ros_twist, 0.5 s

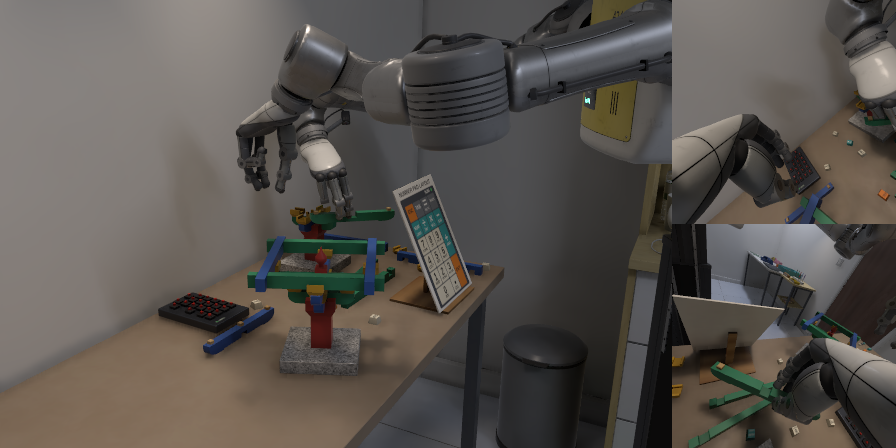R 561 -172 937, -20 -5 -98, -25 97 0, 9, tips 16 38 134, 26 63 136, 7 64 135, -11 46 61. L 675 29 1043, -1 0 -100, -82 57 0, 25, tips 15 -30 134, 26 -71 136, 7 -72 136, -11 -43 71. Base. Camera 540 1076 1288, 2 -96 -29, -100 -2 0

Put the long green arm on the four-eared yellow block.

right_twist: {linear: {x: 0.064, y: -0.077, z: 0.082}, angular: {x: 0.00, y: -0.02, z: -0.69}}
right_gripper: {position: 0.000}
right_thumb: {thumb_x: 0.000, thumb_y: 0.000, thumb_z: 0.000}
right_index: {index_x: 0.000, index_y: 0.000, index_z: 0.000}
right_middle: {middle_x: 0.000, middle_y: 0.000, middle_z: 0.000}
right_ring: {ring_x: 0.000, ring_y: 0.000, ring_z: 0.000}
left_twist: {linear: {x: 0.000, y: -0.001, z: 0.000}, angular: {x: 0.00, y: 0.00, z: 0.00}}
left_gripper: {position: 0.025}
left_thumb: {thumb_x: 0.000, thumb_y: 0.000, thumb_z: 0.000}
left_index: {index_x: 0.000, index_y: 0.000, index_z: 0.000}
left_middle: {middle_x: 0.000, middle_y: 0.000, middle_z: 0.000}
left_ring: {ring_x: 0.000, ring_y: 0.000, ring_z: 0.000}
cmd_vel: {linear: {x: 0.000, y: 0.000}, angular: {z: 0.000}}
